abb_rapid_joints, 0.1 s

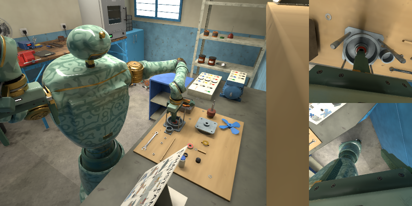R joints 154 64 -93 122 -105 147 -172, 318 -278 316, 0 0 -100, 0 -100 0, 110. L joints 92 80 -84 139 -128 108 40, 352 315 41, 0 0 -100, 28 -96 0, 0. Torso joints 240. Base. Camera 777 -272 633, -59 59 -56, 69 72 3
T_ROB_R: MoveAbsJ [153.8,63.7,-92.8,122.4,-104.7,147.2,-172.2], vmax, fine, tool0;
T_ROB_R: g_MoveTo 110.0;
T_ROB_L: MoveAbsJ [92.2,80.3,-83.6,138.7,-128.5,108.4,39.7], vmax, fine, tool0;
T_ROB_L: g_MoveTo 0.0;
Set_torso [239.8];
Set_base [0.0,0.0,0.0];

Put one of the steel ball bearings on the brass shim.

T_ROB_R: MoveAbsJ [153.8,63.7,-92.8,122.4,-104.7,147.3,-172.2], vmax, fine, tool0;
T_ROB_L: MoveAbsJ [92.9,80.2,-83.1,138.7,-128.1,109.4,39.3], vmax, fine, tool0;
T_ROB_L: g_MoveTo 0.3;
Set_base [0.1,0.0,0.0];
